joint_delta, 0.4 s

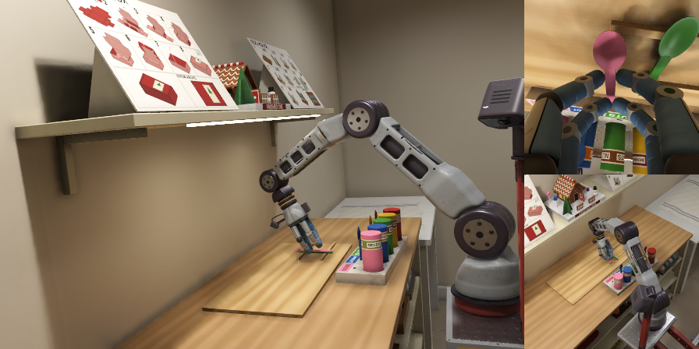R joints 14 39 84 -4 85 69, 804 -145 57, -48 5 -88, 11 -99 -11, 11, tips 18 -14 147, 18 12 147, -18 8 147, -18 -8 147. Torso joints 329. Base. Camera 376 1289 467, 37 -92 -11, -93 -37 -9

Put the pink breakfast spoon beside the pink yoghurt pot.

R512474534579531174489t500513495i500481492m500486492r500514492 B500500500
